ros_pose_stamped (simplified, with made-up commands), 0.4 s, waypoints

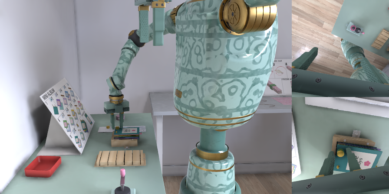R 330 -329 854, 1 0 -100, -99 -17 -1, 30. L 333 318 1291, 0 0 -100, 0 -100 0, 110. Base. Camera 495 935 1321, -23 -94 -25, -97 24 -1
right_pose: {position: {x: 0.3299, y: -0.3291, z: 0.8542}, orientation: {x: -0.764, y: 0.645, z: -0.003, w: 0.002}}
right_gripper: {position: 0.0300}
left_pose: {position: {x: 0.3327, y: 0.3181, z: 1.2914}, orientation: {x: 1.000, y: 0.001, z: -0.001, w: 0.000}}
left_gripper: {position: 0.1100}
base: {forward: 0.0000, left: 0.0000, turn_left: 0.000}

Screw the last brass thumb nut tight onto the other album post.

right_pose: {position: {x: 0.3314, y: -0.3532, z: 0.8720}, orientation: {x: -0.850, y: 0.526, z: -0.002, w: 0.002}}
left_pose: {position: {x: 0.3324, y: 0.3181, z: 1.2916}, orientation: {x: 1.000, y: 0.001, z: -0.001, w: 0.000}}
base: {forward: 0.0000, left: -0.0001, turn_left: 0.000}
